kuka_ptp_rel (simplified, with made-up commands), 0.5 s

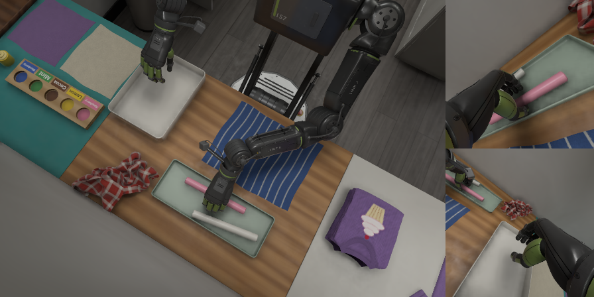R joints 85 78 -75 133 -117 73 -121, 426 -282 1000, 6 4 -100, 100 -1 6, 30, tips 15 24 125, 21 69 125, 4 70 125, -12 70 122, -28 72 109. L joints 56 5 -54 61 14 -67 48, 663 33 825, 10 0 -100, -99 -3 -10, 38, tips 15 -20 124, 21 -74 125, 4 -73 125, -12 -74 122, -28 -77 110. Torso joints 393. Base. Camera 771 102 1820, -26 -12 -96, -50 87 3

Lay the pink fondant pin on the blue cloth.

R: PTP_REL {A1 -0.04, A2 -0.20, A3 -0.05, A4 -0.26, A5 -0.03, A6 -0.01, A7 -0.07}
R: GRIP(29.8)
L: PTP_REL {A1 -0.41, A2 -0.23, A3 -0.10, A4 -1.19, A5 -0.29, A6 1.25, A7 0.01}
L: GRIP(38.5)
